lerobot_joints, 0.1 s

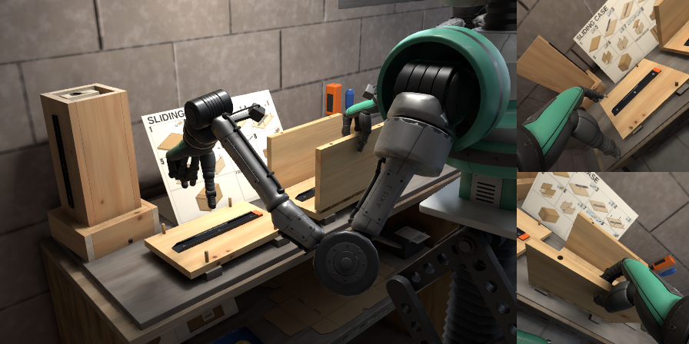R joints 110 43 -118 141 46 -79 109, 363 -79 1020, 4 3 -100, 100 -6 4, 12, tips 15 32 125, 24 58 126, 6 59 125, -10 43 55, -22 42 51. L joints 0 37 31 122 55 -95 -14, 396 401 1041, 0 0 -100, -97 26 0, 96, tips 15 12 123, 24 -105 124, 7 -106 126, -10 -40 66, -21 -39 59. Torso joints 340. Base. Camera -333 945 1454, 66 -64 -38, -70 -71 -3
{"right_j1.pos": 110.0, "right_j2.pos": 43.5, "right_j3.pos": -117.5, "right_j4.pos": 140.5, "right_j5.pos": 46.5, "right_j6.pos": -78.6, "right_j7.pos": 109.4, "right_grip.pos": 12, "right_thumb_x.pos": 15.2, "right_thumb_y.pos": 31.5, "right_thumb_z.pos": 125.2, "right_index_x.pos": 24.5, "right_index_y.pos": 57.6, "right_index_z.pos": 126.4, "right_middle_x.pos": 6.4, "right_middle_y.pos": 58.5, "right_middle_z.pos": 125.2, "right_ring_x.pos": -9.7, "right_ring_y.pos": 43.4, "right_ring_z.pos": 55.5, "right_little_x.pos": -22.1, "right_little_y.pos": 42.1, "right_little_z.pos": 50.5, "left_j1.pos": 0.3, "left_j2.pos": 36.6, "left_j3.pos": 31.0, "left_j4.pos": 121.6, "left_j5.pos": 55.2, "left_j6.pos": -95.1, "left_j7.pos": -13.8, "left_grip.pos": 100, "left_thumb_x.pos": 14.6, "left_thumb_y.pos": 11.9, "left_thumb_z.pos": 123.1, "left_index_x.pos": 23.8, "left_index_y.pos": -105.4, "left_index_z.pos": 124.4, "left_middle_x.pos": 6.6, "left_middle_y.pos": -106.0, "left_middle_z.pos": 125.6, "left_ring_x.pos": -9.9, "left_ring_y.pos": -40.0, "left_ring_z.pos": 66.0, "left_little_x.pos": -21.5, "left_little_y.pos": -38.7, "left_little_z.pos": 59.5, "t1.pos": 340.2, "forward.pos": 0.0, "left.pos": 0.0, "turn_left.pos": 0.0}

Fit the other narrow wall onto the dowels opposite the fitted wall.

{"right_j1.pos": 108.3, "right_j2.pos": 43.0, "right_j3.pos": -118.9, "right_j4.pos": 139.8, "right_j5.pos": 44.2, "right_j6.pos": -78.1, "right_j7.pos": 110.2, "right_grip.pos": 0, "right_thumb_x.pos": 18.6, "right_thumb_y.pos": 51.7, "right_thumb_z.pos": 118.9, "right_index_x.pos": 21.1, "right_index_y.pos": 45.2, "right_index_z.pos": 121.5, "right_middle_x.pos": 6.1, "right_middle_y.pos": 51.3, "right_middle_z.pos": 121.6, "right_ring_x.pos": -9.8, "right_ring_y.pos": 43.5, "right_ring_z.pos": 55.5, "right_little_x.pos": -21.8, "right_little_y.pos": 42.1, "right_little_z.pos": 50.5, "left_j1.pos": 0.6, "left_j2.pos": 36.7, "left_j3.pos": 30.7, "left_j4.pos": 121.3, "left_j5.pos": 55.2, "left_j6.pos": -95.1, "left_j7.pos": -13.8, "left_grip.pos": 100, "left_thumb_x.pos": 14.6, "left_thumb_y.pos": 11.9, "left_thumb_z.pos": 123.1, "left_index_x.pos": 23.1, "left_index_y.pos": -106.2, "left_index_z.pos": 124.6, "left_middle_x.pos": 6.7, "left_middle_y.pos": -106.2, "left_middle_z.pos": 125.5, "left_ring_x.pos": -9.9, "left_ring_y.pos": -40.0, "left_ring_z.pos": 66.0, "left_little_x.pos": -21.2, "left_little_y.pos": -38.6, "left_little_z.pos": 59.4, "t1.pos": 339.8, "forward.pos": 0.0, "left.pos": 0.1, "turn_left.pos": 0.0}
